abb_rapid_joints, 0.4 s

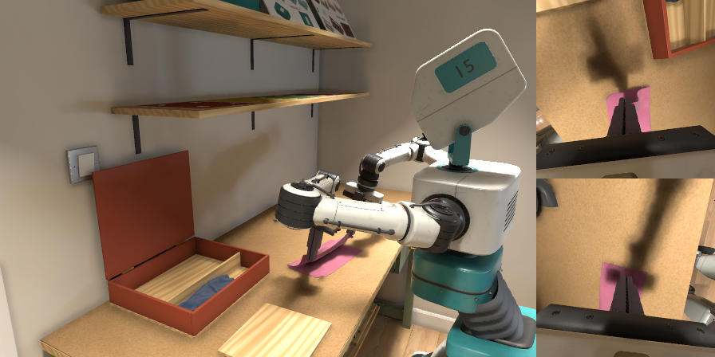R joints 103 39 -96 121 87 -80 -8, 417 -100 69, 22 9 -97, -97 -2 -23, 2. L joints 108 48 -102 124 89 -77 -13, 419 156 66, 22 -8 -97, 97 2 22, 2. Torso joints 255. Base. Camera -179 1092 596, 62 -75 -25, -77 -63 -1
T_ROB_R: MoveAbsJ [102.7,38.5,-95.6,121.5,87.4,-79.8,-8.0], vmax, fine, tool0;
T_ROB_R: g_MoveTo 1.9;
T_ROB_L: MoveAbsJ [107.5,48.5,-101.9,124.4,88.9,-76.6,-13.4], vmax, fine, tool0;
T_ROB_L: g_MoveTo 1.8;
Set_torso [255.1];
Set_base [0.0,0.0,0.0];

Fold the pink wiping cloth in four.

T_ROB_R: MoveAbsJ [102.2,39.1,-99.1,127.6,81.0,-77.5,-1.9], vmax, fine, tool0;
T_ROB_R: g_MoveTo 3.3;
T_ROB_L: MoveAbsJ [106.1,49.5,-103.7,130.3,82.1,-75.4,-7.7], vmax, fine, tool0;
T_ROB_L: g_MoveTo 3.3;
Set_torso [253.3];
